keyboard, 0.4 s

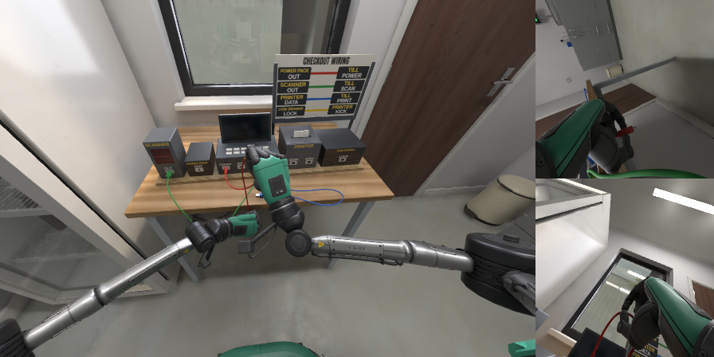R -43 255 354, -46 11 88, -6 -99 10, 0, tips 17 38 107, 19 51 109, 7 45 64, -10 43 56, -22 42 51. L -56 546 380, 6 49 87, -97 -16 16, 1, tips 17 -34 106, 19 -56 108, 7 -43 70, -10 -40 62, -21 -39 56. Base. Head -6 34. Camera 1283, 1 68 73, 100 -1 0

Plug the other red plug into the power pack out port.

R> f1 L> r6 s2 i1 e1 j1 x1 middle 0 0 -4 ring 0 -1 -4 little -1 -1 -3
